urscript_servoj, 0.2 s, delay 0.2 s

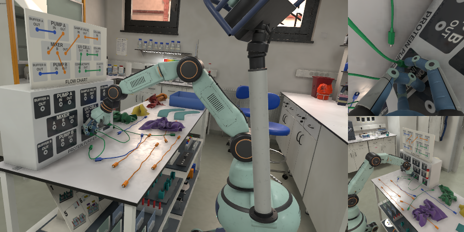R joints -3 25 82 5 28 -7, 676 49 68, 55 8 -83, 83 9 56, 20, tips 0 29 102, 11 -2 141, -11 -9 139. Torso joints 145. Base. Camera 10 928 455, 27 -93 -25, -95 -29 8
servoj([-0.0541, 0.4390, 1.4289, 0.0903, 0.4869, -0.1274])
rq_move(220)
set_thumb([0.000, 0.029, 0.102])
set_index([0.011, -0.002, 0.141])
set_middle([-0.011, -0.009, 0.139])
set_torso([0.145])
set_base([0.000, 0.000, 0.0000])

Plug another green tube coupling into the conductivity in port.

servoj([-0.0544, 0.4056, 1.4909, 0.0912, 0.4535, -0.1285])
rq_move(225)
set_thumb([0.000, 0.028, 0.102])
set_index([-0.009, -0.004, 0.128])
set_middle([0.009, -0.005, 0.128])
set_base([0.000, 0.000, -0.0001])
